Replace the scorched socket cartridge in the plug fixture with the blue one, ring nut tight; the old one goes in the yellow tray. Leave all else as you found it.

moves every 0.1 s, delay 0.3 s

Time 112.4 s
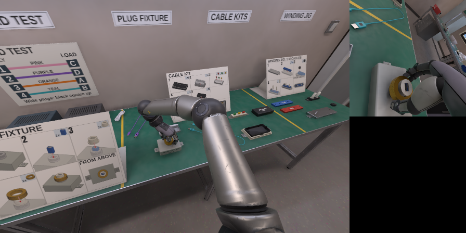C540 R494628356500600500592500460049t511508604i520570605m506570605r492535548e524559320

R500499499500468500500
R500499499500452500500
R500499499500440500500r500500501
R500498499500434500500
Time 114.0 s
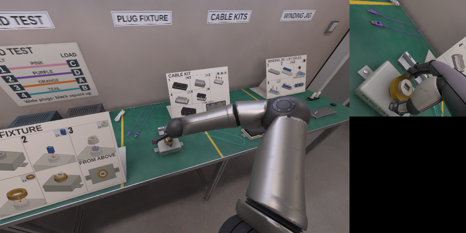C540 R494629356500600500458500591052t512507604i520571605m506571605r492534555e568553308

R500499500501482501500
hold
hold
hold
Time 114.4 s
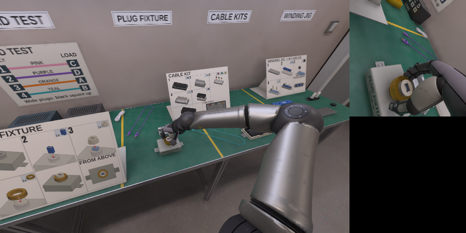C540 R494629357500600500421500561052t512507604i520571605m506571605r492534555e572556308

Rt501501500i500499500m500499500
Rt501510500i500491500m500491500
Rt501512500i500488500m500488500
Rt500505500i500498500m500497500
Rt500511498i499497499m499496498r500500498
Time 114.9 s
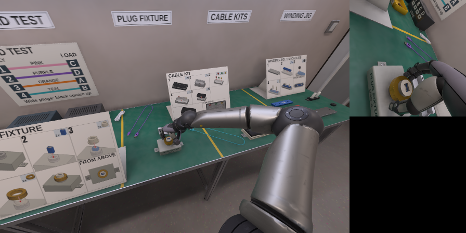C540 R494628357499600500419499558051t512508604i520571605m506571605r492534555e572556307

Rt501518496i499493498m499493497
Rt501518497r500500497
R499499500500507500500t502519497i499490499m500490498
R499499500500520500500r500500498
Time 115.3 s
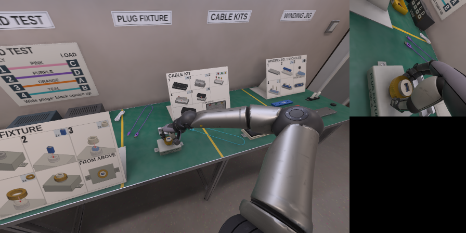C540 R494628356499600500419499558040t512514604i520566605m505566605r492534554e572556308

R499500499500534499500r500500498e486483501
R499500499500546499500t501519496r500500498
R499500500500553500500
R500499500501560501500r500500498
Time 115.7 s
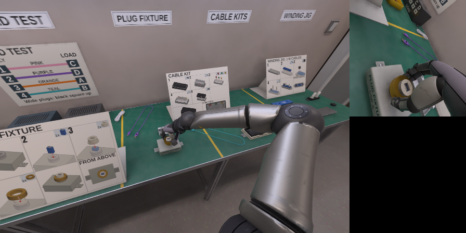C540 R494629356500600500431500573039t513514605i520566605m505566605r492534551e569552307

R500499500501565500500
R500499500501568500500
R499499500500569500500r500501499
R500500500500569500500
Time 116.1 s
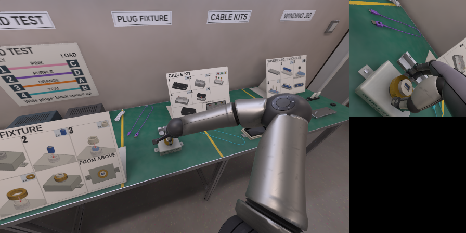C540 R494629357500600500492500600039t513514605i520566605m505565605r492534549e559548311

R500499500500569500500
R500499499500569500500t502520496m500492498r500501499
R500499499500569500500
R500500499500569500500
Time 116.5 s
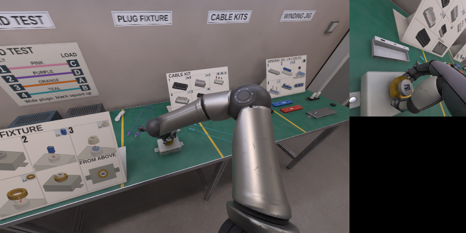C540 R494629357500600500568500573039t512513605i520564605m505564605r492535548e539546315

R500499499500567500500
R499499499500558500500
R499499499500545500500t502514498i499494499m500494499
R500499499500526500500t500504500i500498500m500498500
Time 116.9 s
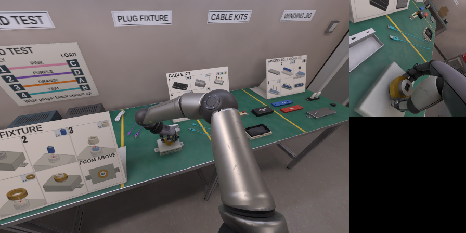C540 R494629357500600500600500500039t512513605i520564605m505565605r492535547e526553318

Rt500499500i500501500m500501500
Rt500498500i500502500m500502500
Rt501497500i500503500m500503500
Rt501496500i500505500m500504500
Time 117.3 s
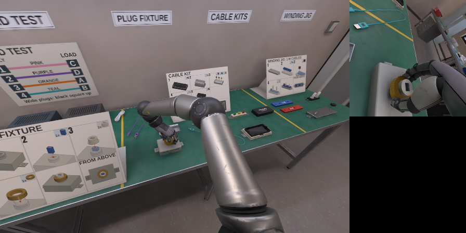C540 R494629357500600500592500461041t511512605i520565606m505566606r492535547e523558319

Rt501496500m500504500r500499504
R499499499t500498500
R499499499500498500500t500499500r500499505
R499499499500487500500r500499505
R500499499500472500500i499500500
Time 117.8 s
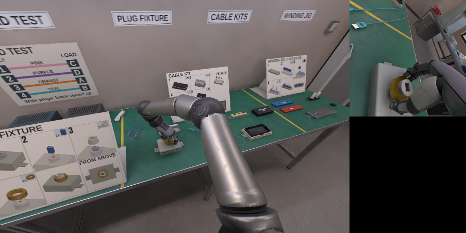C540 R494629357500600500592500461050t512507605i521571606m505570606r492535549e523558320

R500499499500454500500
R500499499500442501500
R500499498500435500500
R499498498501432500500
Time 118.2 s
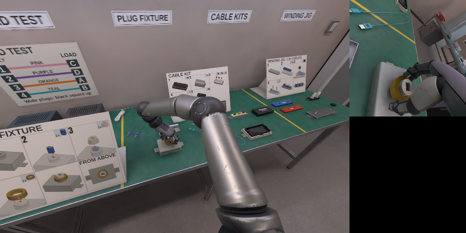C540 R494629357500600500598500479052t512507605i520571606m505571606r492534555e525555318

R499498498501431500500
R499499499500432500500
R500499499500432500500
R500499499500432500500e560505489
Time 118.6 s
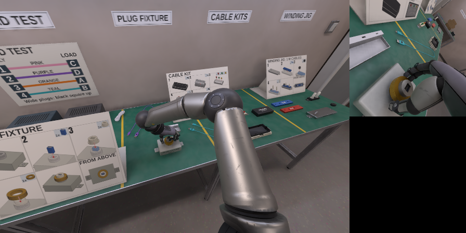C540 R494629357500600500584500554052t512507605i520571606m505571606r492534555e536547316

R499499498500432500500
R499499498500433500500
R499499499501438500500
R500500499500443500500
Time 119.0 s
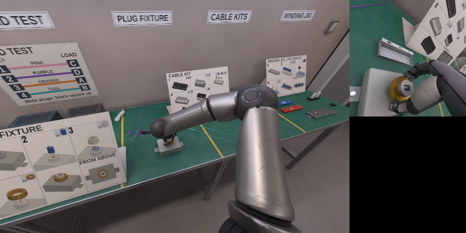C540 R494629357500600500518500598052t512507605i520571606m505571606r492534555e555547312

R500499500500450500500
R499499501501455501500
R499498501501465501500
R500499501501479501500
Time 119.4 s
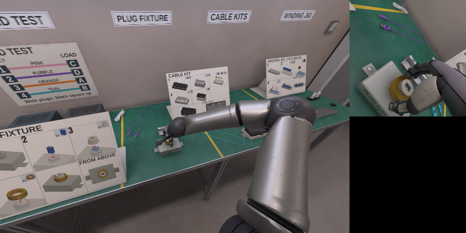C540 R494629356501600499447501585052t512507605i520571606m505571606r492534555e567551308

R500499500
hold
hold
R499499499
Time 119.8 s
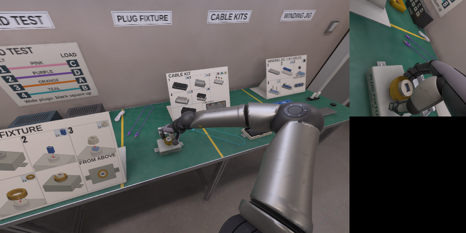C540 R494629357499600500419500559052t512507605i520571606m505571606r492534555e571554307

Rt500507500i500493500m500492500
Rt500511500i500489500m500488500
Rt500511500i500489500
Rt500501500i500499500m500498499
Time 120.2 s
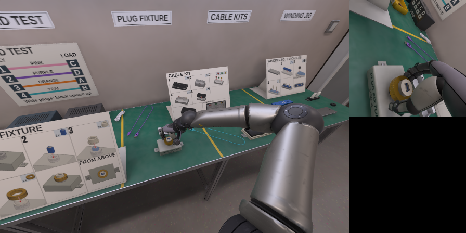C540 R494629357499600500419500558051t512507605i520571606m505571606r492534555e571554307

Rt501509499i500497499m500496498r500500499
Rt501516497i499494498m500493497r500500497
R500500499500505500500t502519496i499491498m500491497
R500499499500517500500m500490497
R500500498500531499500t501519496i499489498m500488497r500500498e484479499
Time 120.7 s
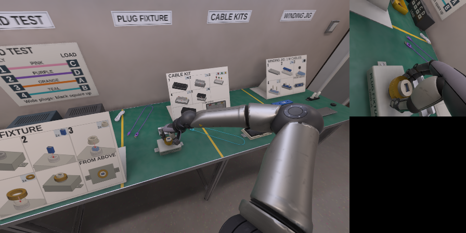C540 R494629357500600500419500558040t513512605i520565605m505565605r492534554e571554307

R499499499500544499500r500500498
R499499499500552500500r500500498
R500499499501559501500e468492511
R500499499501564500500r500500498
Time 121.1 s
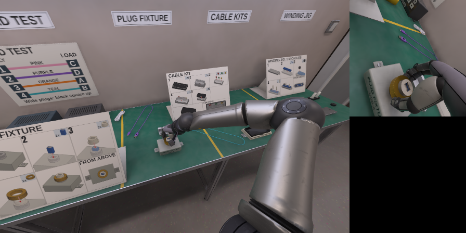C540 R494629356501600499439501580039t512513604i520565605m506565605r492534551e567549307

R500499499501568500500
R499499499500569500500
R499499499500569500500t502520496r500501499
R499499499500569500500
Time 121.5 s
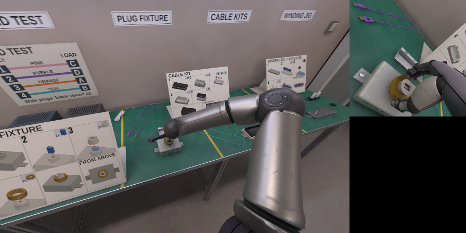C540 R494629357500600500498500600039t512513604i520564605m506565605r492534549e558546310

R499499499500568500500
R499499499500568500500
R499499499500568500500t503520496i499491499m499490497r500501499
R499499499500567500500
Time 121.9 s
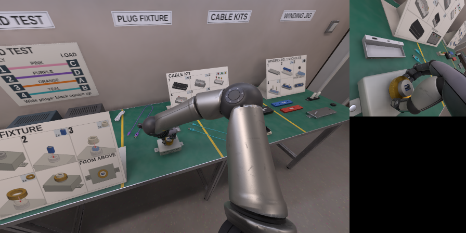C540 R494629357500600500579500561039t512512604i520564605m506564605r492535548e535546315

R499499499500559500500
R499499499500548500500t503516497i499493499m500491498
R499499499500530500500t501506500i499497500m500497500
R499499499500515500500t500499500i500501500m500501500
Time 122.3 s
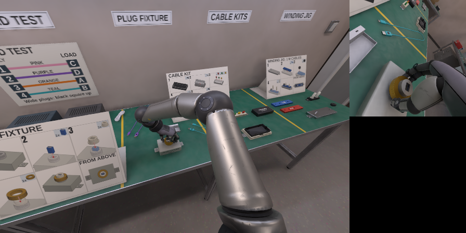C540 R494629357500600500600500494039t512513604i520564605m505564605r492535547e526552317

Rt499498500i500502500m500502500
Rt500497500i500503500m500503500
Rt500496500i500503500m500503500
Rt500496500i500505500m500504500r500499504
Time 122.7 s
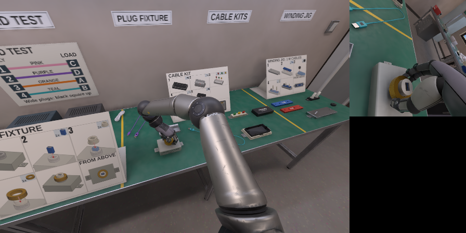C540 R494629356500600500592500460043t512511604i521566606m505567606r492536547e522557319

Ri500503500
Rt501499500r500499505
Rr500499505
R500499499500498500500
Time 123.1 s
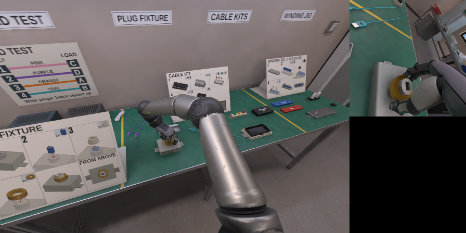C540 R494629356500600500592500460051t512507604i521571606m505571606r492535550e522557319

R500499499501488500500
R500499499501475500500
R500499499500458500500
R500499499500444500500
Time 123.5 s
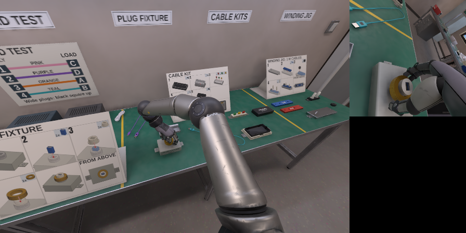C540 R494629356500600500593500463051t513507604i520571606m505571606r492534555e523557319

R500498499500435500500
R499498499500432500500
R499498498500432500500
R499499498500432500500
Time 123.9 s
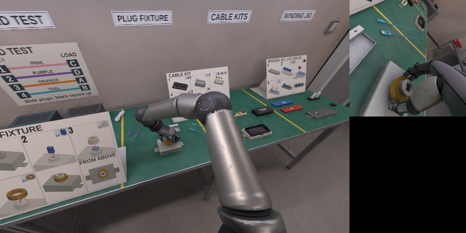C540 R494629357500600500598500522052t513507604i520571606m505571606r492534555e528550317

R499499499501432500500
R500499499501432500500
R500499499500432500500
R500499498500432500500
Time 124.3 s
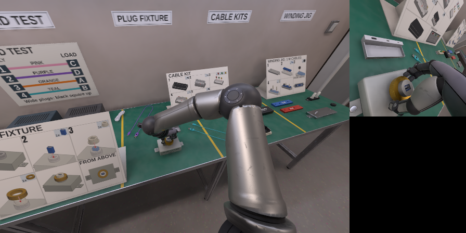C540 R494629357500600500550500586052t513507604i520571606m505571606r492534555e543545314

R499500498500437500500
R499500499500444500500
R499499500500450500500
R499498501501455501500
